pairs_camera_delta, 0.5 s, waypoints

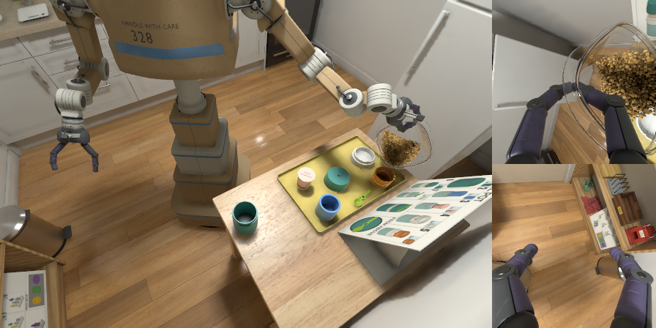R -609 12 825, -16 94 29, -95 -7 -30, 106, tips 0 -62 146, 0 61 147. L 587 -148 807, 83 19 53, -39 88 29, 0, tips 0 6 144, 0 -6 146. Base. Camera 805, -2 -58 -82

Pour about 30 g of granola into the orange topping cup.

R: position x=+0 y=+0 z=+0 rotation rx=+0.0 ry=+0.1 rz=-0.1 grip=-1 thumb thumb_x=+0 thumb_y=+0 thumb_z=-1 index index_x=+0 index_y=+0 index_z=+0 | L: position x=-32 y=+34 z=-40 rotation rx=+24.6 ry=+11.6 rz=-8.4 thumb thumb_x=+0 thumb_y=-28 thumb_z=-19 index index_x=+0 index_y=+43 index_z=-34 | base forward=+0 left=+0 turn_left=+0.0
